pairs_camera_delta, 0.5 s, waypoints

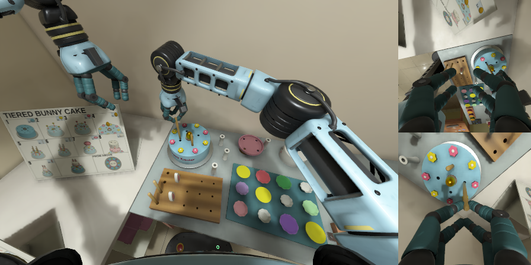R -96 -67 522, -9 53 84, -86 38 -33, 3, tips 19 -7 130, 19 12 131, -19 3 131, -19 -6 130. L -236 -90 366, 16 71 69, 45 -67 59, 29, tips 19 23 131, 19 -22 131, -19 -22 131, -19 23 131. Base. Camera 579, 0 -66 -75

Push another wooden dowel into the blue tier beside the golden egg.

R: position x=+3 y=+7 z=+12 rotation rx=-1.1 ry=-1.1 rz=+1.0 grip=-3 thumb thumb_x=+0 thumb_y=+24 thumb_z=-15 index index_x=+0 index_y=-38 index_z=-27 middle middle_x=+0 middle_y=-35 middle_z=-28 ring ring_x=+0 ring_y=+34 ring_z=-26 | L: position x=+0 y=+0 z=+0 grip=+1 thumb thumb_x=+0 thumb_y=+0 thumb_z=+0 index index_x=+0 index_y=+0 index_z=+1 middle middle_x=+0 middle_y=+0 middle_z=+1 ring ring_x=+0 ring_y=+0 ring_z=+0 | base forward=+0 left=+0 turn_left=+0.0
